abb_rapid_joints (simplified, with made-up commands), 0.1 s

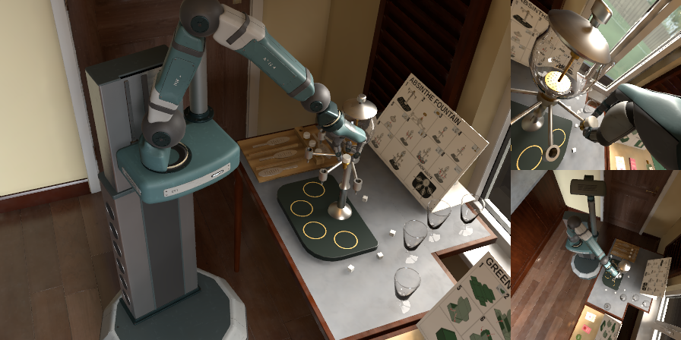R joints -56 12 122 10 0, 327 421 344, -1 -1 -100, 57 82 -1, 10, tips 15 29 124, 15 63 125, 7 44 63. Torso joints 706. Base. Camera 1185 -515 1415, -60 43 -67, 56 83 4
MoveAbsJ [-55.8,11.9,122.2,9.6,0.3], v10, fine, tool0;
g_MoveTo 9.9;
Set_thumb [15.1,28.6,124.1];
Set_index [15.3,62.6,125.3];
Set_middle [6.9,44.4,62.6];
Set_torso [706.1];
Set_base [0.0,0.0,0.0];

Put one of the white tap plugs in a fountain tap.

MoveAbsJ [-53.8,17.9,116.5,8.8,-0.1], v300, fine, tool0;
g_MoveTo 0.0;
Set_thumb [16.4,41.5,120.3];
Set_index [17.2,50.7,121.5];
Set_base [0.1,0.0,0.0];
